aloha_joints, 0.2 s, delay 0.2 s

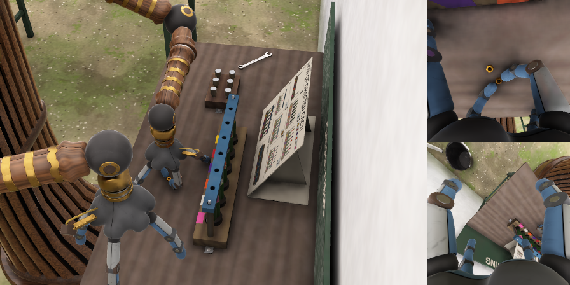R joints 86 94 -82 104 96 -97 -71, 558 -594 380, 0 0 -100, 0 100 0, 195, tips 0 -110 179, 109 0 179, 0 109 179, -109 0 179. L joints 18 62 -105 103 -121 84 42, 494 -86 0, 0 1 -100, 66 -75 -1, 22, tips 0 21 163, 146 0 158, 0 -21 163, -146 0 158. Torso joints 415. Base. Camera 858 -1196 1328, -13 69 -71, 99 17 -2
[0.315, 1.080, -1.832, 1.805, -2.111, 1.463, 0.740, 0.11, 0.000, 0.021, 0.163, 0.146, 0.000, 0.158, 0.000, -0.021, 0.163, -0.146, 0.000, 0.158, 1.502, 1.645, -1.426, 1.815, 1.677, -1.690, -1.246, 1.00, 0.000, -0.110, 0.179, 0.109, 0.000, 0.179, 0.000, 0.109, 0.179, -0.109, 0.000, 0.179, 0.415, 0.000, 0.000, 0.000]

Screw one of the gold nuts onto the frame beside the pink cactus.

[0.314, 1.078, -1.834, 1.802, -2.114, 1.459, 0.739, 0.06, 0.000, 0.016, 0.162, 0.146, 0.000, 0.158, 0.000, -0.016, 0.163, -0.146, 0.000, 0.157, 1.501, 1.645, -1.427, 1.814, 1.677, -1.690, -1.246, 1.00, 0.000, -0.110, 0.179, 0.109, 0.000, 0.179, 0.000, 0.109, 0.179, -0.109, 0.000, 0.179, 0.415, 0.000, 0.000, 0.000]
